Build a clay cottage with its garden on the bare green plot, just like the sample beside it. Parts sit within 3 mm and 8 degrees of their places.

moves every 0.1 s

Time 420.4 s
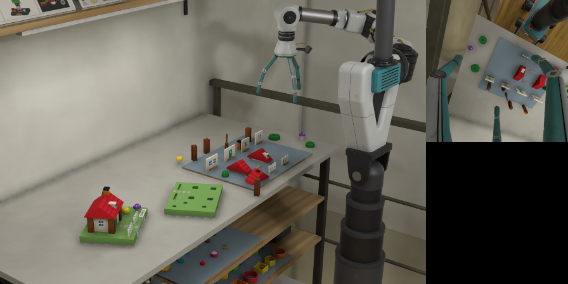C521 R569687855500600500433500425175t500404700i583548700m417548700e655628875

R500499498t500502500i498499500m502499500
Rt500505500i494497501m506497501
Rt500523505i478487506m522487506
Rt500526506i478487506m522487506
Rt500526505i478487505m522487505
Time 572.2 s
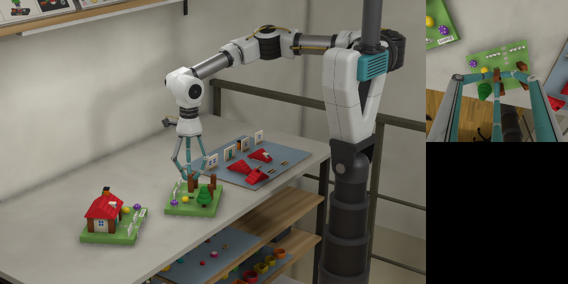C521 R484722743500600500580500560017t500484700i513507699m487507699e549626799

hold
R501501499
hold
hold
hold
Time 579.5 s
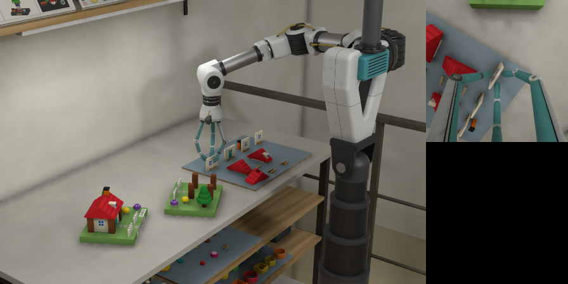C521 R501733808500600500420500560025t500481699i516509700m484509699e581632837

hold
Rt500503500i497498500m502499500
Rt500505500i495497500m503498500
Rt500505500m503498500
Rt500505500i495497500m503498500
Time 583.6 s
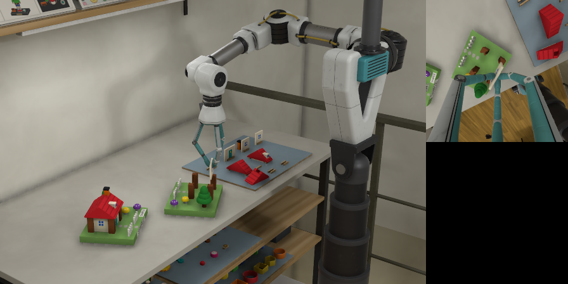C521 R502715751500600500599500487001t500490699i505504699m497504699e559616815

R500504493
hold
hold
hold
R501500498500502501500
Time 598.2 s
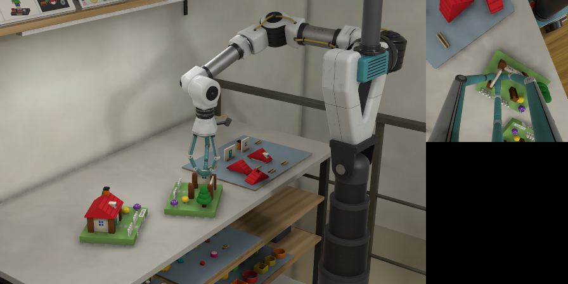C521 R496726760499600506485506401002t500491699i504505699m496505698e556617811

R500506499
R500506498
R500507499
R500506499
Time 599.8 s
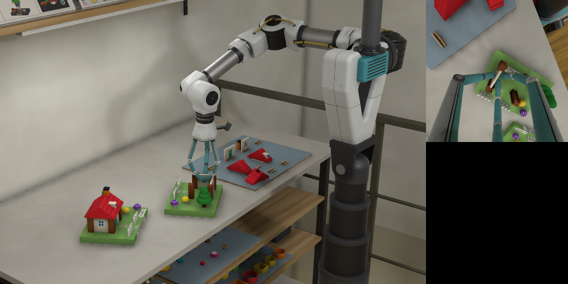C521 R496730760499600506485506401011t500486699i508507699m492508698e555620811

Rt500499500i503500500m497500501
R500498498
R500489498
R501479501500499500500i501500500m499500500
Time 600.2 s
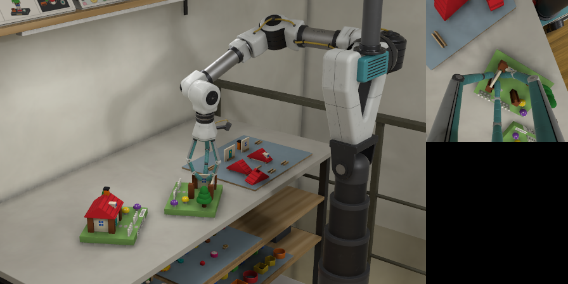C521 R496729760499600506485506401016t500485699i512508699m489508699e556619811

R507473516500493500500m499500500
R514474533500485500500i501500500
R521481548500471500500m499500500
R523487553499458499500e537490542
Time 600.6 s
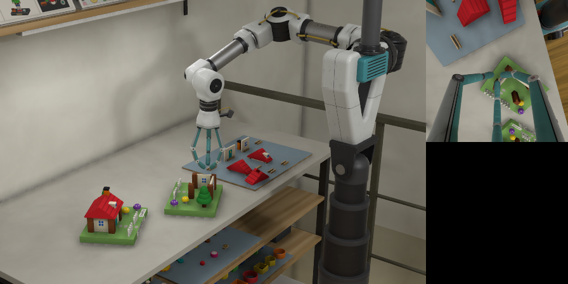C521 R499721769498600506500506400017t500485699i513508699m488508699e562613819

R522493549499449499500
R519496543499445499500
R517498538500444499500
R515499535500444499500
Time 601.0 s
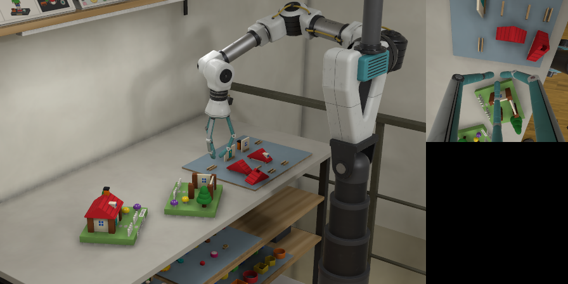C521 R506719785496600503558505419017t500485699i513508699m487508699e575612832

R514499532500444499500
R513499530500444499500
R513499529500444499500
R512499529501444499500
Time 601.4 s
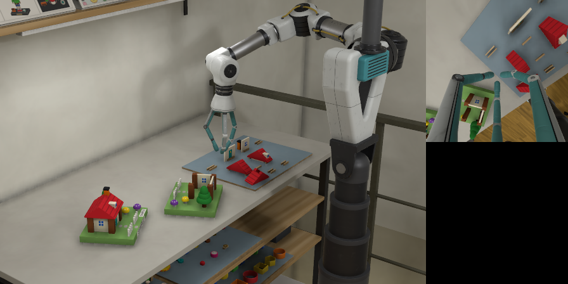C521 R510719796496600500596504471017t500485699i513508699m487508699e584615840

R512499528501444500500e522506514
R511499528501444500500e522505513
R512500527500444499500e522503512
R512500527501444499500
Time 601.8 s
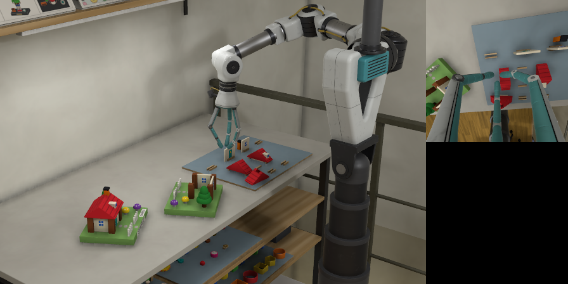C521 R514719806497600498593503536017t500485699i513508699m487508699e592617844

R512500527501444499500
R512499527501444500500
R512500528501444500500
R512500529501444500500
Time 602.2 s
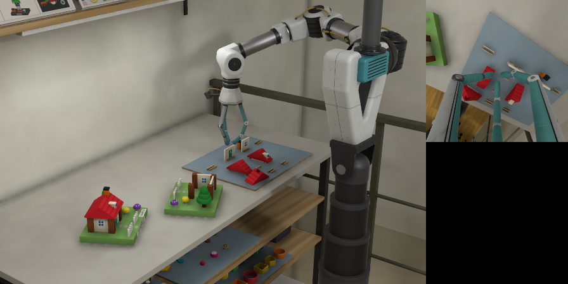C521 R518719816499600498552502585017t500485699i513508699m487508699e598618847

R513501530501444500500
R513501531501444500500e518502507
R514501533501444500500
R515502535501444500500
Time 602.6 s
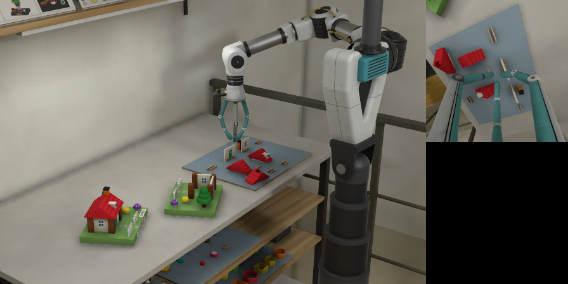C521 R523720827500600498489502599017t500485699i513508699m487508699e604619850

R518504539501445500500
R519506544501447501500
R520508546501455501500
R519511544501464501500
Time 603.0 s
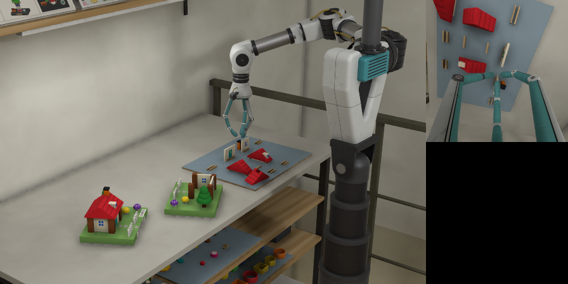C521 R529722841500600499434500575017t500485699i513508699m487508699e613622853

R515515533501478500500
R510516521500488500500
R504511509
hold
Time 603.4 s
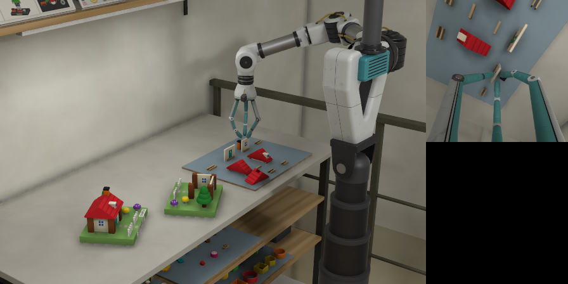C521 R533727851500600499420500560017t500485699i513508699m487508699e617625854

hold
hold
R500504499501500500500t500496500i503501500m497501500
R501509499i504502500m496502500
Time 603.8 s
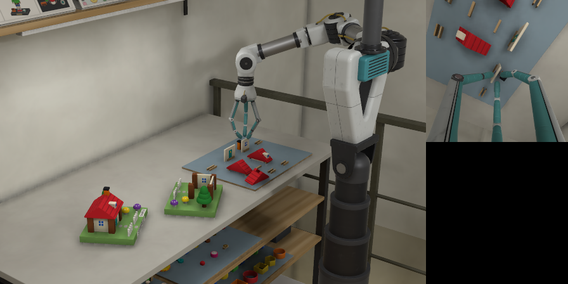C521 R533728851500600500420500560020t500483699i514508699m486508699e617625854

R501512499t500496500
R500511498
R500507498
hold
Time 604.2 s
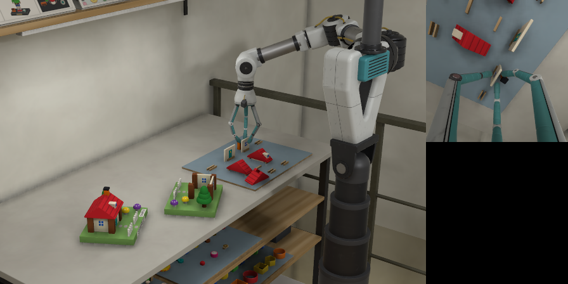C521 R533732851500600500420500560026t500480699i517510699m483510699e616627853

hold
hold
Rt500502500i498499500m502499500
Rt500504500i496498500m504498500
Rt500504500
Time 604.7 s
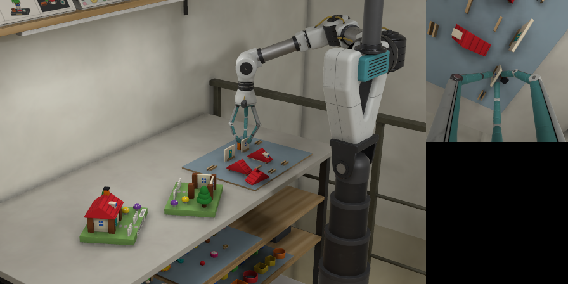C521 R533733851500600500420500560020t500483699i514508699m486509699e617628853

Rt500504500i496498500m504498500
Rt500504500i496498500m504498500
Rt500504500i496498500m504498500
Rt500504500i496498500m504497500
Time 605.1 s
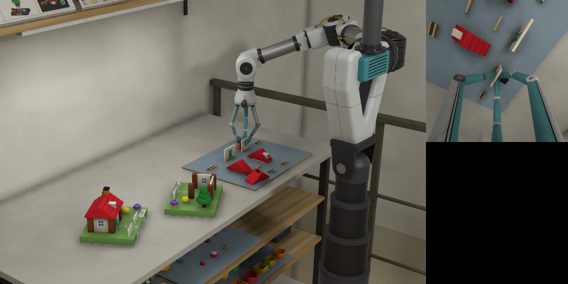C521 R533732851500600500420500560010t500488699i510506699m490506699e617628853

Rt500504500i496498500m504497500
Rt500499500i496497500m504497500
Rt500499500i496497500m499500500
Ri496497500
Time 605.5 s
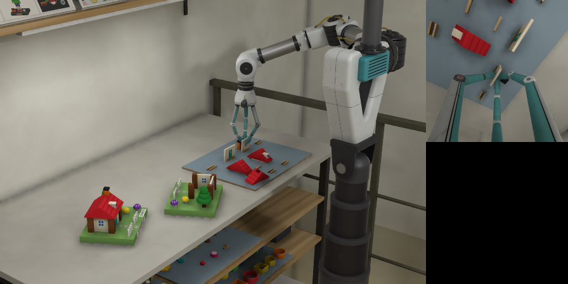C521 R533732851500600500420500560006t500487700i506504700m492505700e617628853

Ri499499500m501499500
Rt500507498i494496497m509495497
Rt500512496i488492494m515491494
R500497499t500515494i484489491m517490492
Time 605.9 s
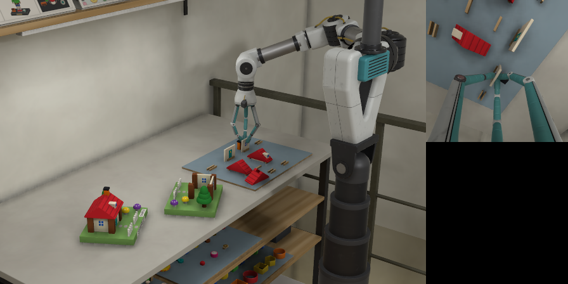C521 R533732851500600500420500560002t500489699i504503699m495504699e617628853

R500489498i484490492
R499479496m516490492e502489501
R496466487500502500500e499481500
R492458476500503500500e495477499
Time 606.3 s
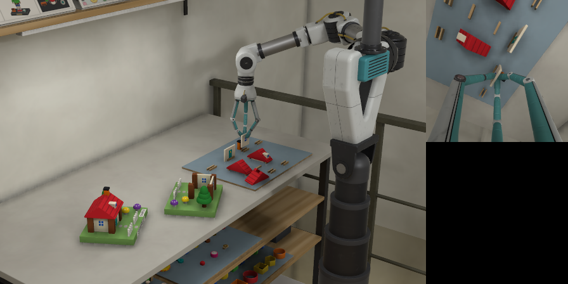C521 R532725849500600500421500561001t500490699i504504699m495504699e617624854

R485457460500507500500e488479497
R480463446500510499500m516490493
R476471436500515499500
R474477432500518499500
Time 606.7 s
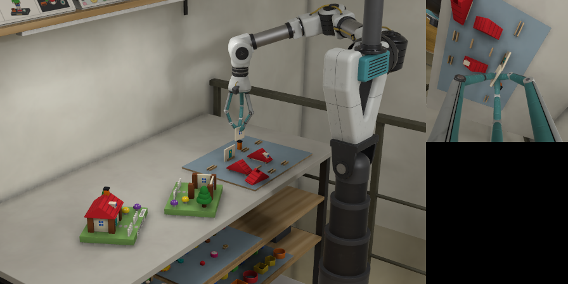C521 R527714835500600500427500568001t500490699i504504699m495504699e611617852

R474483430500521500500
R474487429500523500500
R474489429500525500500
R474491428499526500500e455492477
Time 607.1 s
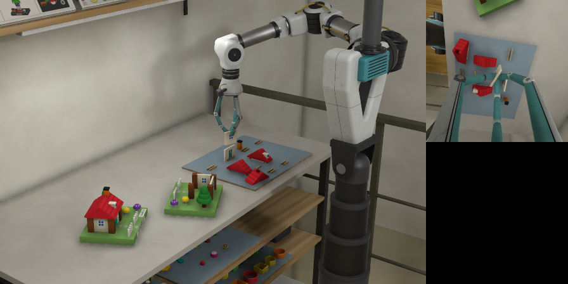C521 R517709808500600500451500587001t500490699i504504699m495504699e596615846

R475494428499527500500
R474495428500527500500
R474497428500527500500
R474497429500526501500
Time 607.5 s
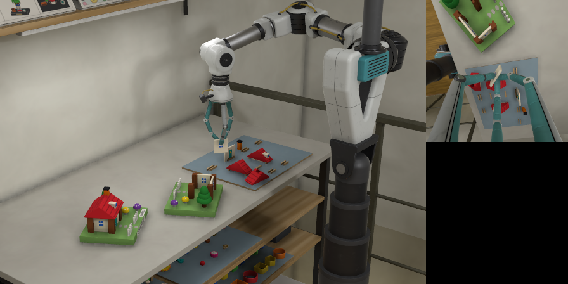C521 R508708784501600500480500598001t500490699i504504699m495504699e579612836

R474499429500524501500
R474499429500522501500
R474502429500518500500e457502453
R475504431500515500500
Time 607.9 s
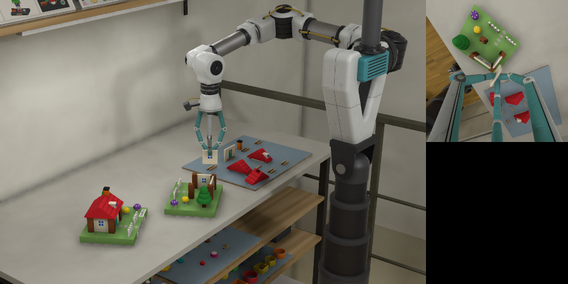C521 R499708760501600500505500600001t500490699i504504699m495504699e564613821

R478508439500511501500
R482511448499508501500
R487515464
R492516477
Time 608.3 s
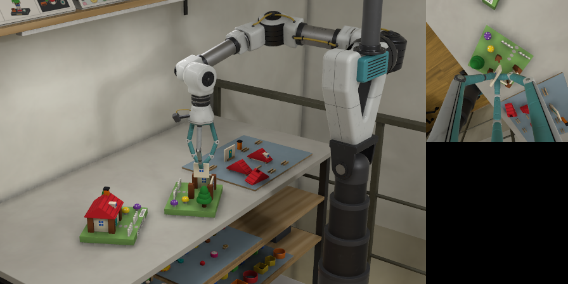C521 R493713744500600500514500599001t500490699i504504699m495504699e553616807

R497512489
hold
hold
hold
hold
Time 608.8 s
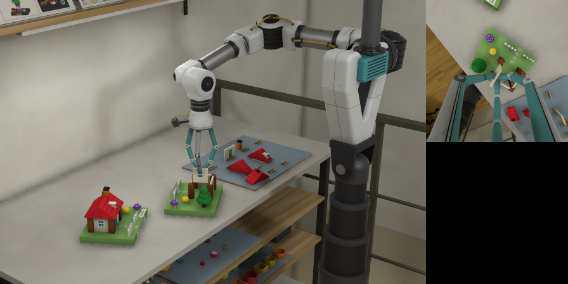C521 R492715742500600499514501599001t500490699i504504699m495504699e552618805

R500499499501500500500
hold
R500500499
R501501500500499500500
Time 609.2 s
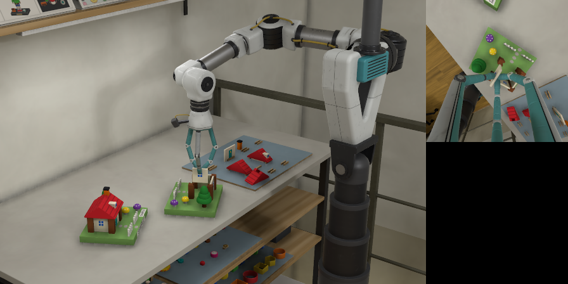C521 R492715742500600500514500599001t500490699i504504699m495504699e552618804

R501502500
R501503500
R501503499
R500503499
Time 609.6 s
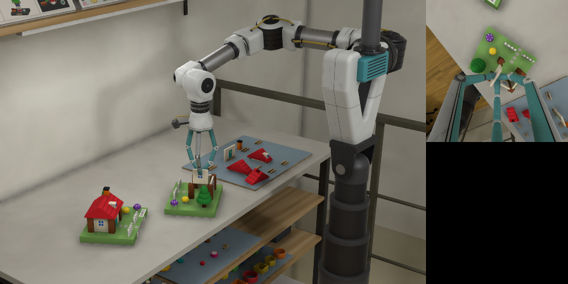C521 R493716743500600500513500599001t500490699i504504699m495504699e552618804

R500504498
R500505498
R501506498
R500506499
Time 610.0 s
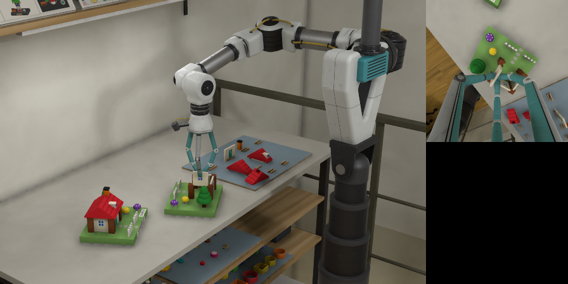C521 R493718742500600500513500599001t500490699i504504699m495504699e552620804

R500506499
R500506499
R501507499
R501507499
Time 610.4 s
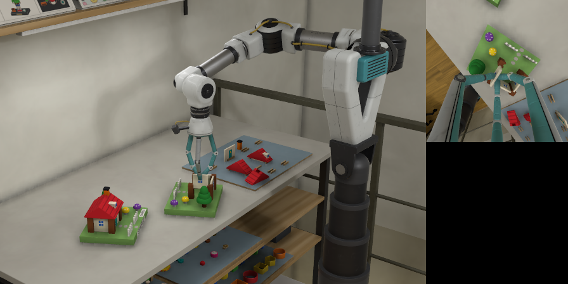C521 R493721742500600500513500599001t500490699i504504699m495504699e551621804

R500507499
R500506499
R500506499
R501506499
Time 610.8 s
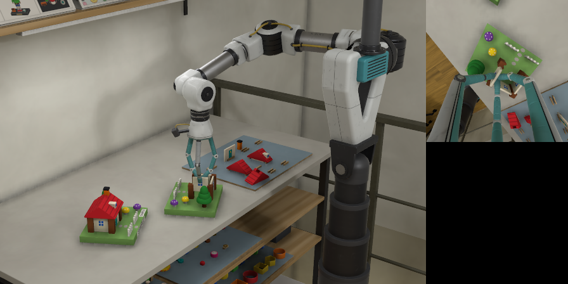C521 R492723742500600500513500599001t500490699i504504699m495504699e551623804

R501507499
R500507499
R500507499
R500506499
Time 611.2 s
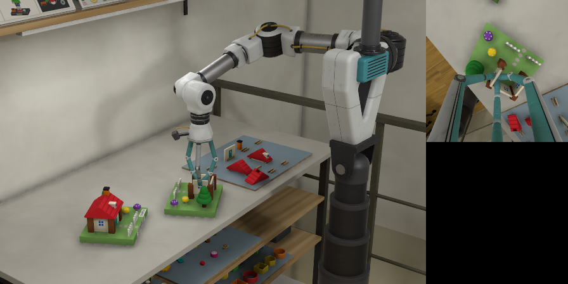C521 R492726742500600500513500599001t500490699i504504699m495504699e551624803

R501506499
R501506499
R501507499
R500507499
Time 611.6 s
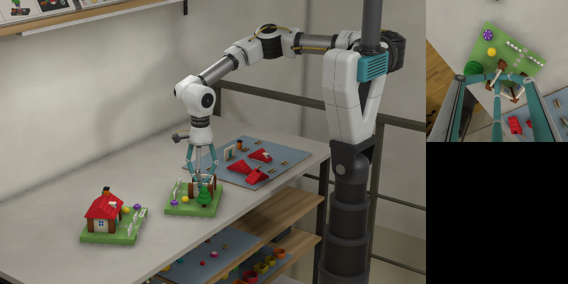C521 R493728742500600500513500599001t500490699i504504699m495504699e551626803

R500505499
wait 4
R500500499
hold
R501500500
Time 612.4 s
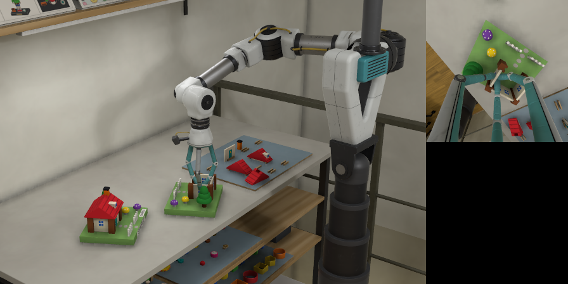C521 R492729742500600500513500599001t500490699i504504699m495504699e551626803

hold
hold
R500500499
R500500499500500499500
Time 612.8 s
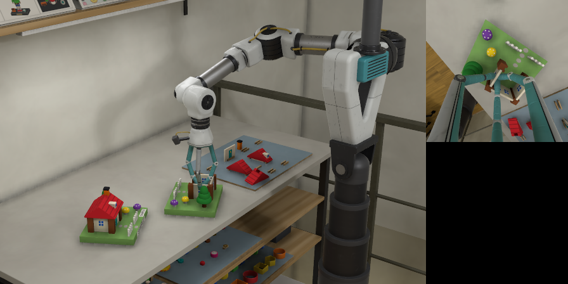C521 R493729743500600500513500599001t500490698i504504699m495504699e551626803

hold
Rt500511497i487491494m514491494
Rt500505499i494496498m506496498
Rt500499500i501500500m499500500
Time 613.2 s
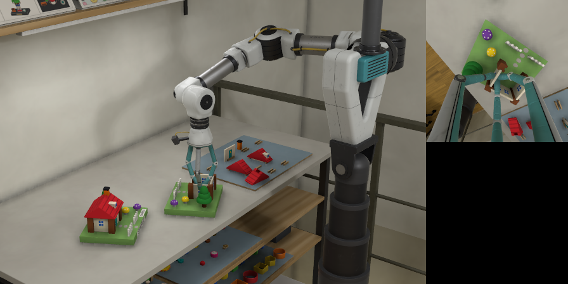C521 R493729743501600499513500599002t500489699i504504699m495504699e551627803

Ri501501500m499501500
Rt500499500i501501500m499501500
Rt500498500i502501500m498501500
Rt500496500i503501500m497501500
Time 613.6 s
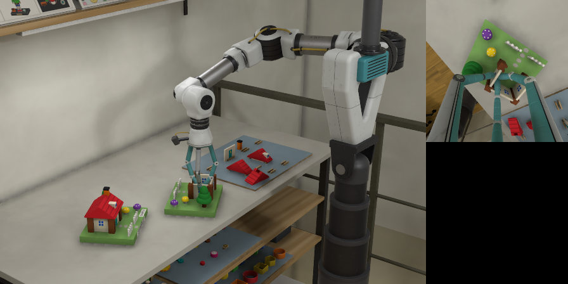C521 R493730743501600500513500599007t500486699i506505699m493505699e551627803

hold
Ri505503500m496502500
Rt500501500i505502500m496502500
hold
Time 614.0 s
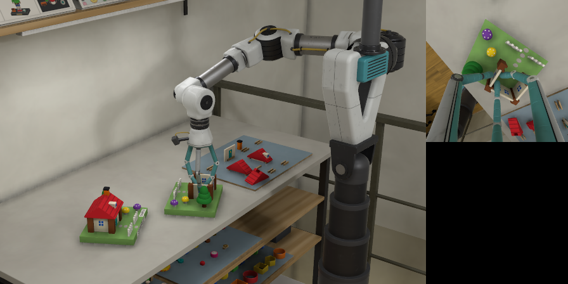C521 R493730743501600500513500599016t500484699i512508699m488507699e551627803

R501492499
R501482500500500501500i501500500m499500500
R504473511500499501500
R508471527500497501500
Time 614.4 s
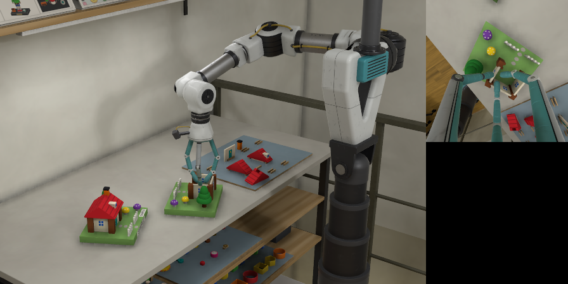C521 R493724744500600500512500599017t500485699i513508699m487508699e552624804

R514476546500492500500
R517482559500486500500
R520489566500480499500
R521493569500475499500e539493546
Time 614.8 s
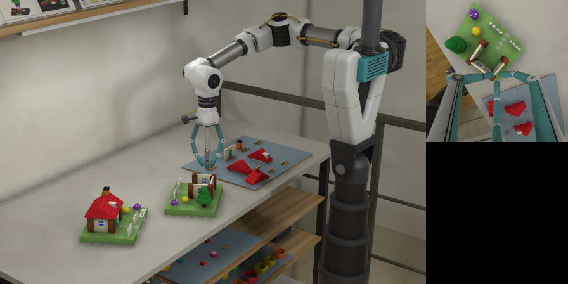C521 R499718764500600499495501600017t500485699i513508699m487508699e561619819

R522497570501471499500
R521498570501468500500
R521500569501466500500
R521501569500466500500
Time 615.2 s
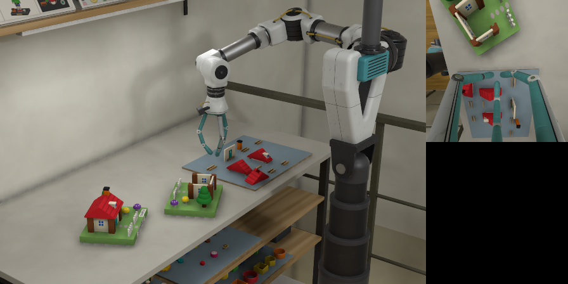C521 R506718789500600500459500591017t500485699i513508699m487508699e575618833

R521502569500467499500
R521503570501468499500
R520505569501472500500
R519508566501476500500e537504520
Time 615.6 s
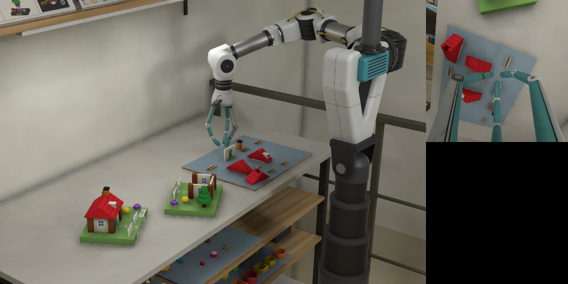C521 R512719810500600500432500573017t500485699i513508699m487508699e590620843

R518512559500482500500
R515515549501488500500
R510518534501493500500
R506518520
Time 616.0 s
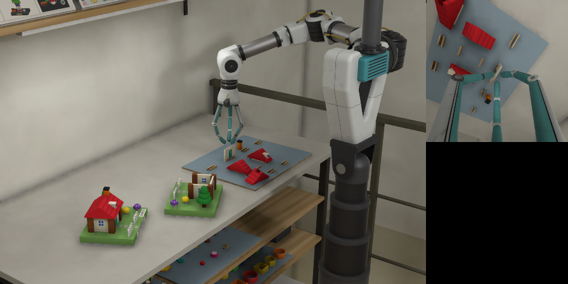C521 R517725829500600500420500560017t500485699i513508699m487508699e599622848

R503514508
hold
hold
R500499499500500500500
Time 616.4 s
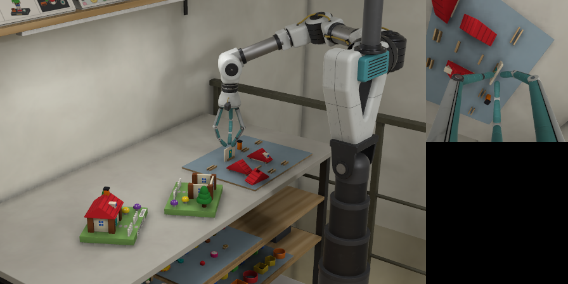C521 R518728831500600500420500560017t500485699i513508699m487508699e600624848

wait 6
R500498498
hold
hold
hold
R500504498t500497500i502501500m498501500
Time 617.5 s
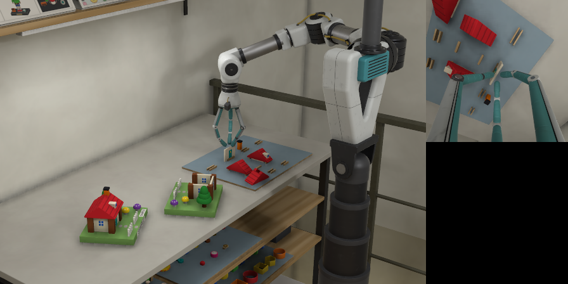C521 R518728831500600500420500560017t500485699i513508699m487508699e600624848

R500510498t500496500i504502500m496502500
R500513498
R500513499i502501500
hold
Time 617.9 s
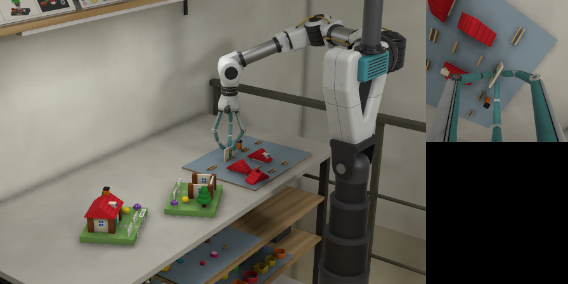C521 R518732830500600500420500560025t500481699i517510699m483510699e599626848

hold
hold
hold
Rt500504500i496498500m504498500
hold
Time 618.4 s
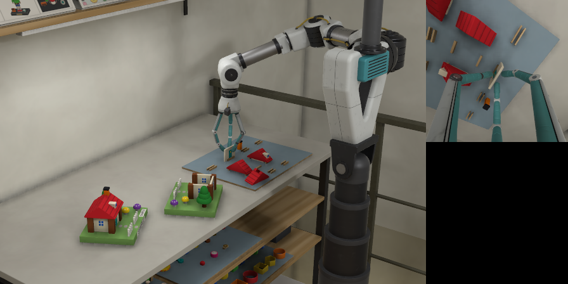C521 R518733831500600500420500560021t500483699i515509699m485509699e599627848

Ri496498500m504498500
Rt500504500i496497500m504498500
Ri496497500m504498500
Rt500504500i496497500m504498500
